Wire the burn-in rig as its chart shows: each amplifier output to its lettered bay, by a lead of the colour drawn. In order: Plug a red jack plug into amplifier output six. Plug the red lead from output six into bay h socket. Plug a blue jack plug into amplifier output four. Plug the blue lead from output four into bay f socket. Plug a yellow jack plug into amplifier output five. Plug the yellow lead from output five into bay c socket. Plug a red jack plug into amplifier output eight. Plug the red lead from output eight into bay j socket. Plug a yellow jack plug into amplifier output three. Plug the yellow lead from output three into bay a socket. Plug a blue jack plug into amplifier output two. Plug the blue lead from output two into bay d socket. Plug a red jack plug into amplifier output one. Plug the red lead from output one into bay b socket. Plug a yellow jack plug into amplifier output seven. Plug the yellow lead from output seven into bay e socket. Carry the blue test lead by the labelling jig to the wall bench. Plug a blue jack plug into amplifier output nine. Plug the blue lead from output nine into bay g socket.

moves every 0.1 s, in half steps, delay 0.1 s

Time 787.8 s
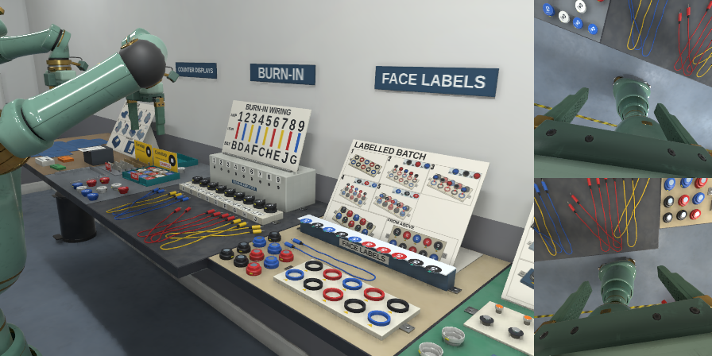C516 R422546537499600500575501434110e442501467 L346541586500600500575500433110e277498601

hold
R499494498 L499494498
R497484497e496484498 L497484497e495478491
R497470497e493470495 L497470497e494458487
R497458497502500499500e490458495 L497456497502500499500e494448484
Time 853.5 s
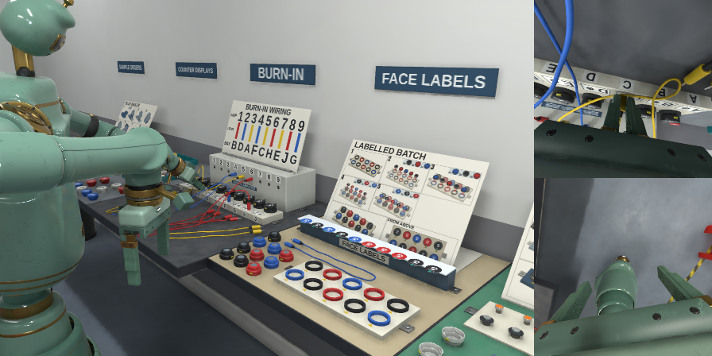C516 R448592431499600501480500402110e414527367 L441621643553570547435498576010e344558628

hold
hold
L499494498500500500510
hold
hold
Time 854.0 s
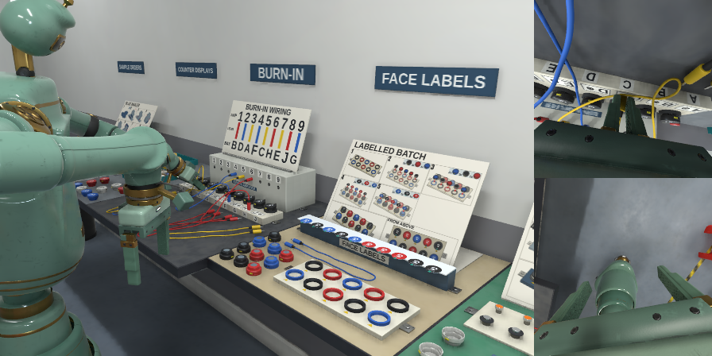C516 R448592431499600501480500402110e414527367 L441620643553570547435498576020e344557628

L498500501
L497498500
L488486492
L480470483496496498500
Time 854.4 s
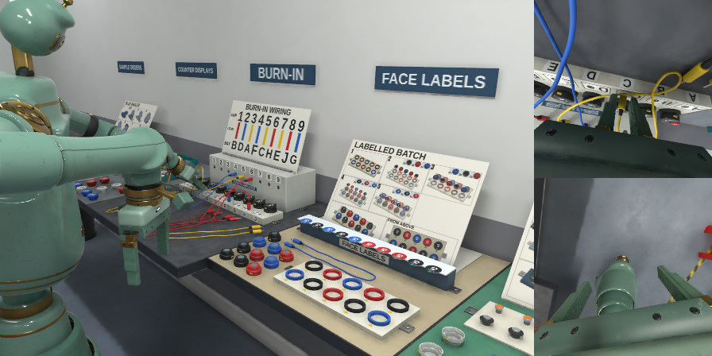C516 R448592431499600501480500402110e414527367 L439619642553570547434498576020e343556628

L476448478485482489500
L478430477472466480479
L492422472457446469500
L510424465445430461500
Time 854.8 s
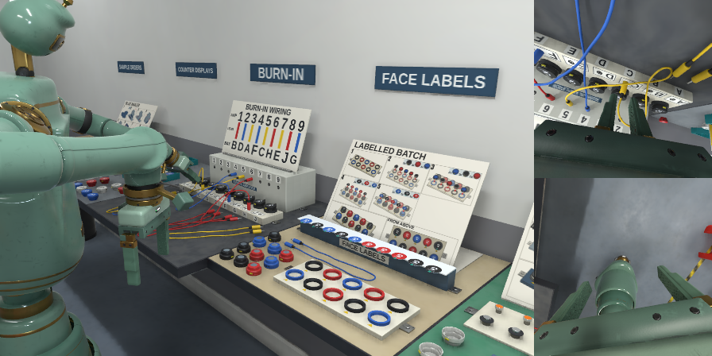C516 R448592430499600501480500402110e414527367 L435604637552572546419524554000e338551630

L526450448439424457500e538510499
L535480430439420457500
L540494421439418457500
L541498419439418457500
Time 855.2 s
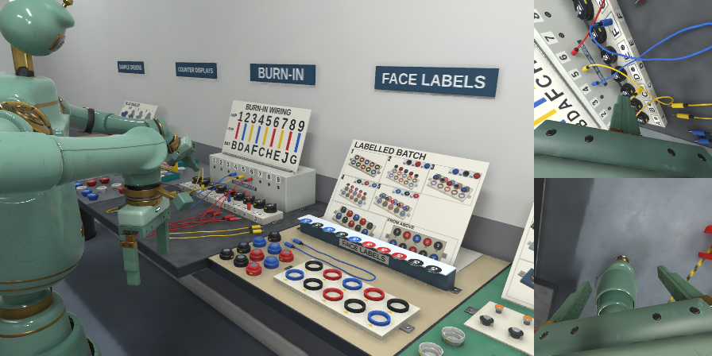C516 R448592430499600501480500402110e414527367 L441598625550575544419559493000e349557628

L540500418439416457500
L538500419441416459500
L540500421442416460500
L540500418443414462500
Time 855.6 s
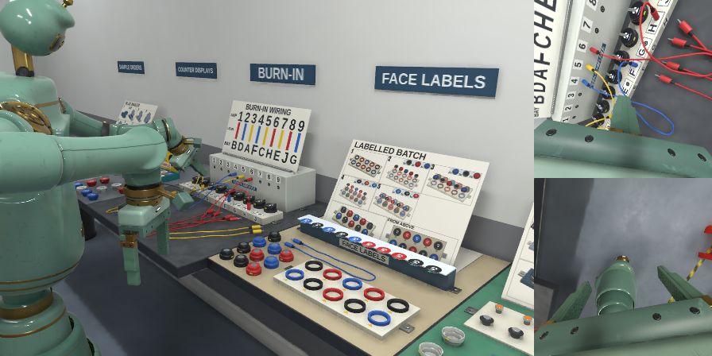C516 R448592430499600501480500402110e414527367 L452598605548578540476555420000e365569620

L538498419443412462500
L537498420446414462500
L535500425453424467500
L530500437461438473500
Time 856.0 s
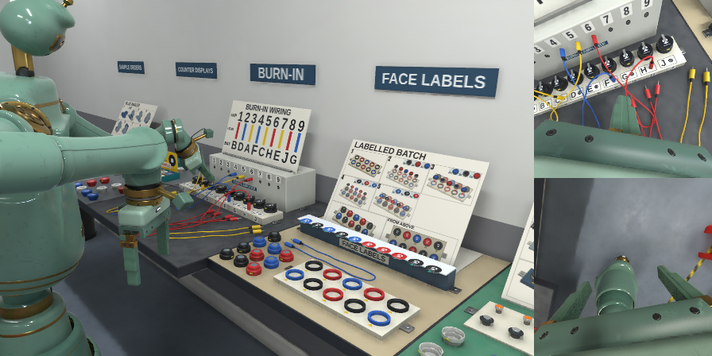C516 R448592430499600501480500402110e414527367 L459598589546580538537521410000e380580605

L520500459474460483500
L509498479487480491500
L502498493495492497500
hold
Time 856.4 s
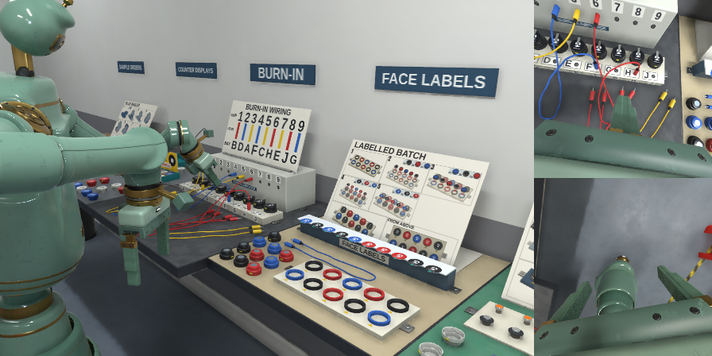C516 R448592430499600501480500402110e414527367 L463598581545582536562501421000e385583599

hold
L509516508505500493500
L522538516509500487500
L528564523514500483500e478502517
